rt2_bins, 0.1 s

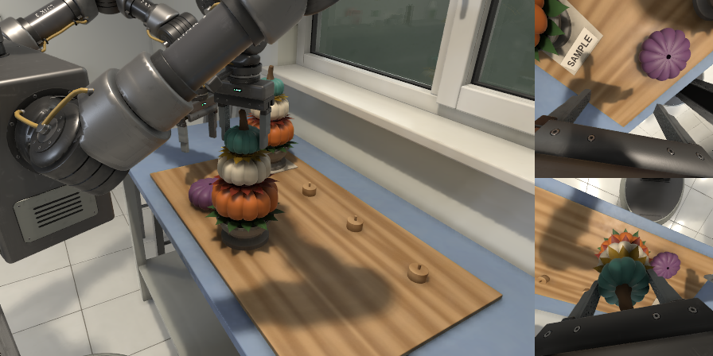R 410 -217 259, 0 0 -100, -28 96 0, 78. L 505 56 144, 0 -1 -100, -98 -22 0, 110. Base. Camera -135 -777 583, 65 59 -47, 68 -74 2

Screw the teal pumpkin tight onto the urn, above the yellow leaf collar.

0 128 128 129 128 128 128 97 128 128 128 128 128 128 0 128 128 128
